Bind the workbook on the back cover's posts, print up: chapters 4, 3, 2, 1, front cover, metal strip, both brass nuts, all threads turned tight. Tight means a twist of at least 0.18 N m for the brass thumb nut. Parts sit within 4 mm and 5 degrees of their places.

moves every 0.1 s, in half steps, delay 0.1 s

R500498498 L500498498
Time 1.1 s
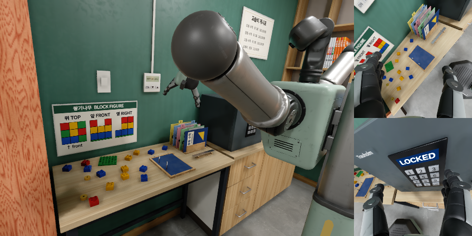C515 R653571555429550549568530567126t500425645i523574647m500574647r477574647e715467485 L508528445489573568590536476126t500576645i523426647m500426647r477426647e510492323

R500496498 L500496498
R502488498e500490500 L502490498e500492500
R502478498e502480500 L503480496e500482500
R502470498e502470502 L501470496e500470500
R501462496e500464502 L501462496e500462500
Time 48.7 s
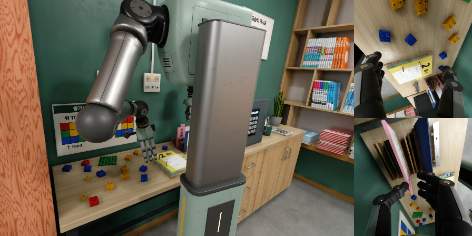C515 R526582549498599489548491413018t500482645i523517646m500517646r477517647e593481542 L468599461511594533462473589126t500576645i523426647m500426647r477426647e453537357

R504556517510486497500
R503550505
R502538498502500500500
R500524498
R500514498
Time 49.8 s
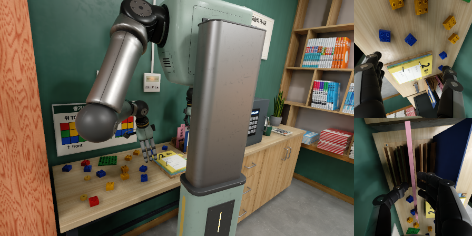C515 R527597555500600499560499420018t500482645i523517646m500517646r477517647e589487542 L468599461511594533462473589126t500576645i523426647m500426647r477426647e453536357

Rr500495500
Rt500506500i500495500m500495500r500495500
Rt500506500i500495500m500495500r500495500
Rt500506500i500495500m500495500r500495500
Rt500501500i500495500m500495500r500499500
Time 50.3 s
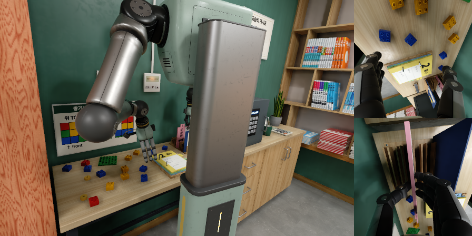C515 R527597555500600499560499420005t500489646i523511647m500512647r477511647e589487542 L468599461511594533462473589126t500576645i523426647m500426647r477426647e453536357

Rt500507497i500497499m500498499r500496498
Rt500519490i500492496m500492496r500490495
Rt500529482i500487493m500487493r500485493
R500496498t500531479i500484492m500484492r500483492
R500482498t500530480
R500464498t500529481
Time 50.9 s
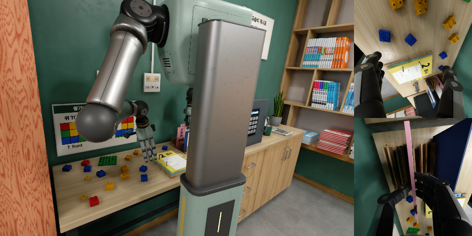C515 R527596555500600499560499420001t500491644i523510646m500510646r477510646e589487542 L468600461511594533462473589126t500576645i523426647m500426647r477426647e453536357

R500442498
R500422498
R498398498e513446506
R498382498e511418508
R499376494496502499500e505396507
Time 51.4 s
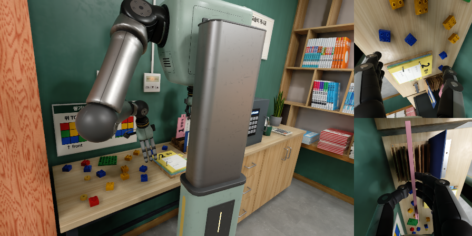C515 R527576555500600500560500420001t500491644i523510646m500510646r477510646e593478543 L469599461511594533462473589126t500576645i523426647m500426647r477426647e453536357

R498380486490506501500e498388500
R494398471475516503500e503406494
R492424456463524505500e503440492
R489448450455530506500e507476495
R487468450453530508500
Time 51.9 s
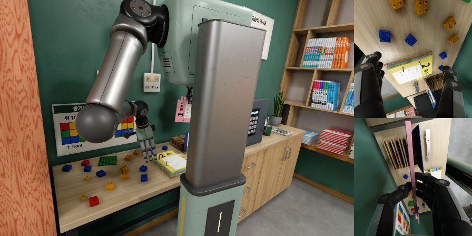C515 R525550548496598480549485414001t500492644i523510646m500510646r477510646e595454542 L468599461511594533462473589126t500576645i523426647m500426647r477426647e453537357

R489488448453530508500
R489498448453532506500
R489514444453532506500
R489530444455530508500
R491546444455532508500
